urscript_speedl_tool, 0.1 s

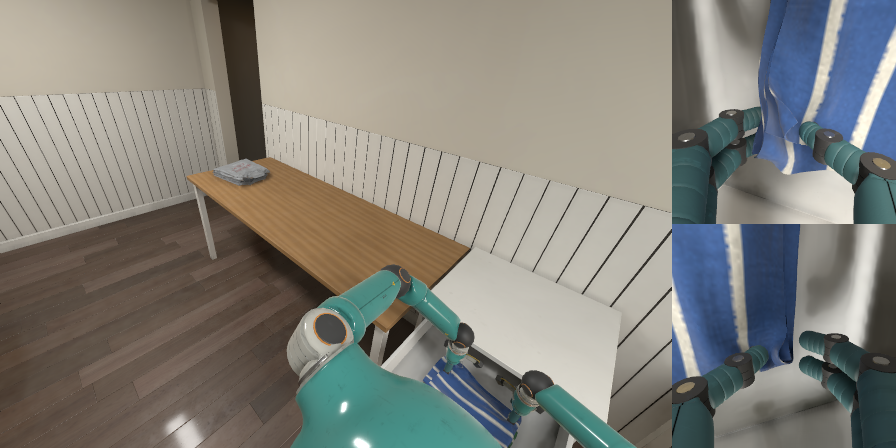R 618 946 453, 22 96 20, 67 -30 68, 24, tips 0 -21 145, 12 20 147, -12 20 147. L 471 944 603, 22 95 21, -67 30 -68, 24, tips 0 21 145, 12 -21 147, -12 -19 147. Base. Camera 1666, 2 52 85, 100 -5 0

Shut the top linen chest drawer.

speedl(in_tool([-0.001, 0.024, 0.006, -0.27, 0.00, 0.00]), a=5) # right
rq_move(205) # right
set_thumb([0.000, 0.000, 0.000]) # right
set_index([0.000, 0.000, 0.000]) # right
set_middle([0.000, 0.000, 0.000]) # right
speedl(in_tool([-0.001, -0.022, 0.009, 0.27, 0.00, 0.01]), a=5) # left
rq_move(207) # left
set_thumb([0.000, 0.000, 0.000]) # left
set_index([0.000, 0.000, 0.000]) # left
set_middle([0.000, 0.000, 0.000]) # left
set_base([0.000, 0.000, 0.00])
